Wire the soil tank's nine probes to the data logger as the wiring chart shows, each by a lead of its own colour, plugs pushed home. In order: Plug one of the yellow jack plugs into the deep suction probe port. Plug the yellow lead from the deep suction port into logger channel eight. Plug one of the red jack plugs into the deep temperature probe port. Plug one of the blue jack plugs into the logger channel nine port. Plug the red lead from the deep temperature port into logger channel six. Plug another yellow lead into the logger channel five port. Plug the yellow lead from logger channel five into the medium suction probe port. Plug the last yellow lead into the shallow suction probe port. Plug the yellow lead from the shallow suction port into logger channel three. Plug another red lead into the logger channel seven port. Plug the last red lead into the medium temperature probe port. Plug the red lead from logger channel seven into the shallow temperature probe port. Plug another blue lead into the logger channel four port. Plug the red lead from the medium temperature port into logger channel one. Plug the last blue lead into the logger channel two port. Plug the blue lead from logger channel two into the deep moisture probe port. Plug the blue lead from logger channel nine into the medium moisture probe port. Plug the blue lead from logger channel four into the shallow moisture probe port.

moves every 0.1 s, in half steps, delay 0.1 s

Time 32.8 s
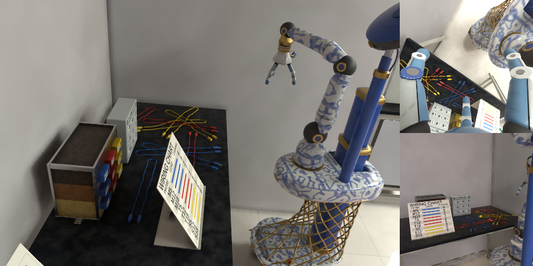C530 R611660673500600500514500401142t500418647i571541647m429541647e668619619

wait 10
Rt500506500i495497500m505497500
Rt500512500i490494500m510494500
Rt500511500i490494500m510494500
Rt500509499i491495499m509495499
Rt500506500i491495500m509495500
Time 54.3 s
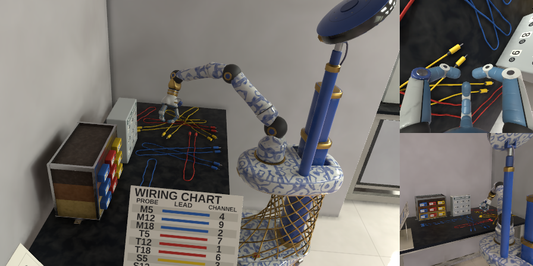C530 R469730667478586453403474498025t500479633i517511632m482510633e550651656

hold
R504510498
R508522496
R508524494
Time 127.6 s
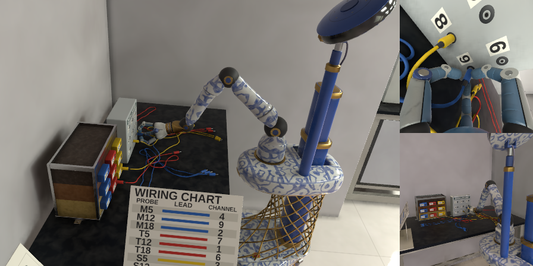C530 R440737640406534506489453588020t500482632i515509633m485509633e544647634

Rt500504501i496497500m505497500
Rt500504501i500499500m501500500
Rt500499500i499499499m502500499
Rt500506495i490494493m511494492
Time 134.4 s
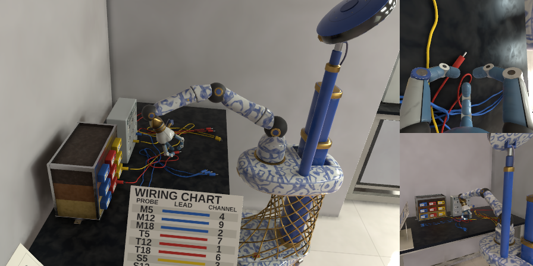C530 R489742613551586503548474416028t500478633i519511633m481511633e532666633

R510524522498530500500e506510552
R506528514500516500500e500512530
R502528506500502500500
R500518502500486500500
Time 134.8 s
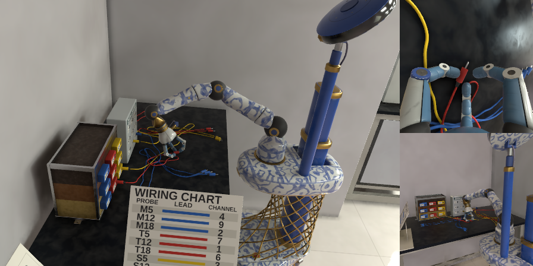C530 R490746616551586496536474410027t500478633i519511633m482511632e533667640

R500514502500474498500
R502512502502466498500t500498501
R502512502504462498500m497500503
R504512504504460496500t500497502m496500504
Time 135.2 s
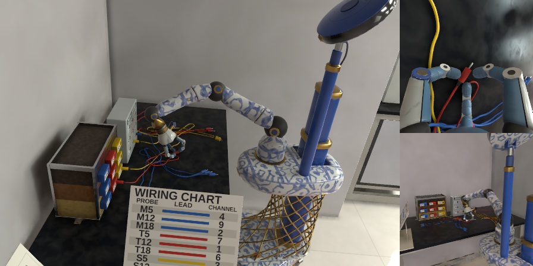C530 R489746617549587506555474421025t500480631i519511633m484510630e532668638

R504512504504460496500t500497502
R504512502502464496500t500496502m495502505
R504512502502472496500t500501502i497498500m498501504
R504514502504484496500t500504501i495497500m501500503
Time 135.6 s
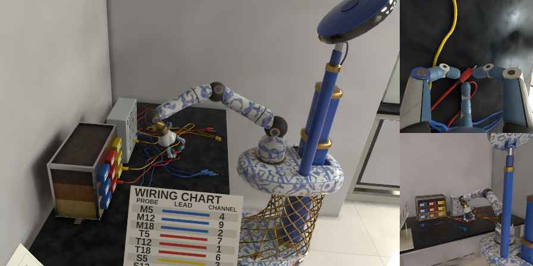C530 R489746617547587516571474434025t500479632i519511633m484508630e532667636

R504516502t500504501m502500502
Rt500504501i495497500m502499502
R504518502t500498500m502499502
hold
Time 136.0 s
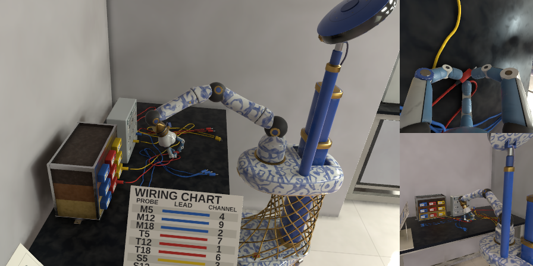C530 R489746618547586519573474437017t500484632i516509633m487508631e531667635

Rm501498502
hold
R502518502502498500500
hold
hold
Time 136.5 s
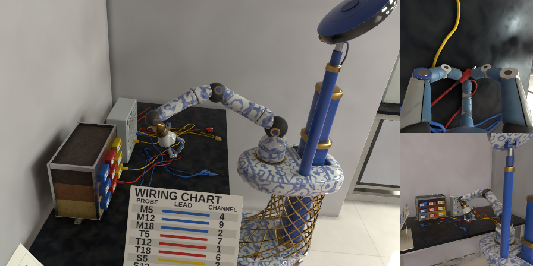C530 R490747617547586519573474437016t500481632i516508632m490507631e531667635

R502494504t500500501i499500500m498500501
R502468504502496498500t500502500i497499499m501498500
R498446504502488498500t500504499i496498497m503497498
R492434502502476498500m504497498
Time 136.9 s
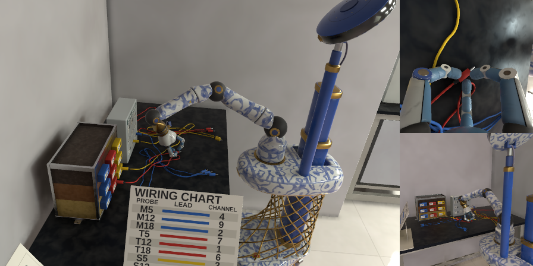C530 R490744618547586520574474438015t500482632i514508632m489507632e532666635

R484450506504460496500t500504501i498499501m499501501
R478468512506446494500t500500501i500500501m500500501
R476478512506440494500t500502499i498499499m502499499
R476478512506438494500t500500501i501501501m499501501
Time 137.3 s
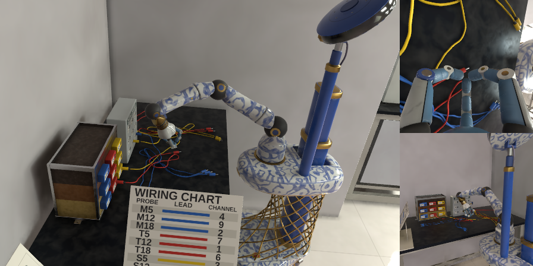C530 R486734620541585533588473460009t500486632i511506631m491505631e533662631

R476478512506438496500t500502499i498499499m501500499
R476480512506440498500t500501501i500500502m497502502
R478480512506440498500
R478478514508440498500e522470514
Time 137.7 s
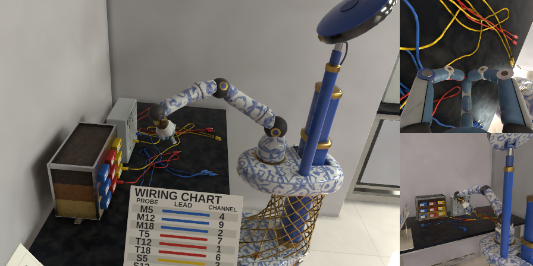C530 R481729623524582551596471501007t500487632i510506631m492505631e535658628

R478478514508440498500
R478480514506440500500
R480480514506440500500
R480478516506440500500
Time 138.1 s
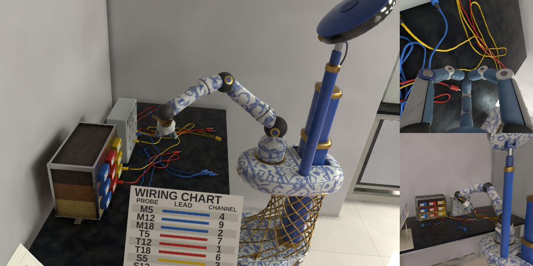C530 R475725627499580560586469541009t500487633i511506633m490506633e541651632

R480480516506442502500
R478480516506440502500
R478480516506440502500e548466542
R480480516504440502500
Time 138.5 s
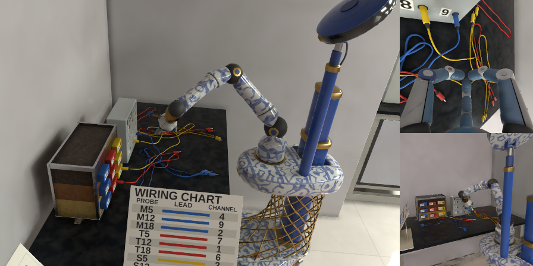C530 R470721630472577557560468573009t500487633i510506633m490506633e550643638

R480480518504440502500
R480480518504440502500
R478482518502440502500
R478482520502440504500e550490554
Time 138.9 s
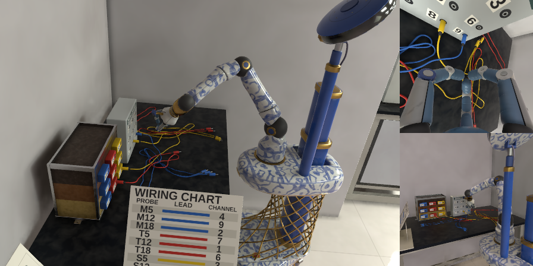C530 R464716633448574541523465591009t500487633i510506633m490507633e561636646

R476482522502438504500
R470490522500442504500
R452508518498454504500
R438526514498468504500
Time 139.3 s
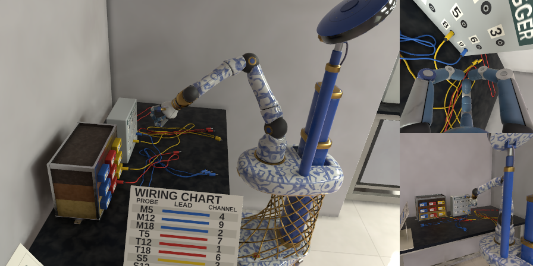C530 R458713637432572513479464591009t500487633i510506633m490507633e568638660

R440536508498482502500
R454532504
R474518502
R492506502
